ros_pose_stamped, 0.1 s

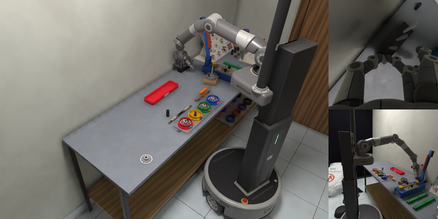R 812 59 858, 25 -24 -94, -55 -83 7, 3, tips 0 -13 175, 30 95 176, 0 14 177, -30 105 172. Base. Camera -777 1211 1949, 66 -41 -62, -53 -85 0
pose: {position: {x: 0.8124, y: 0.0593, z: 0.8584}, orientation: {x: 0.943, y: -0.280, z: 0.157, w: 0.082}}
gripper: {position: 0.0033}
thumb: {thumb_x: 0.0000, thumb_y: -0.0130, thumb_z: 0.1753}
index: {index_x: 0.0303, index_y: 0.0953, index_z: 0.1763}
middle: {middle_x: 0.0000, middle_y: 0.0136, middle_z: 0.1773}
ring: {ring_x: -0.0303, ring_y: 0.1046, ring_z: 0.1725}
base: {forward: 0.0000, left: 0.0000, turn_left: 0.000}

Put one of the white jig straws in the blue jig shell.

pose: {position: {x: 0.8130, y: 0.0603, z: 0.8582}, orientation: {x: 0.944, y: -0.280, z: 0.157, w: 0.082}}
gripper: {position: 0.0000}
thumb: {thumb_x: 0.0000, thumb_y: -0.0044, thumb_z: 0.1715}
index: {index_x: 0.0303, index_y: 0.0952, index_z: 0.1764}
middle: {middle_x: 0.0000, middle_y: 0.0001, middle_z: 0.1716}
ring: {ring_x: -0.0303, ring_y: 0.1081, ring_z: 0.1700}
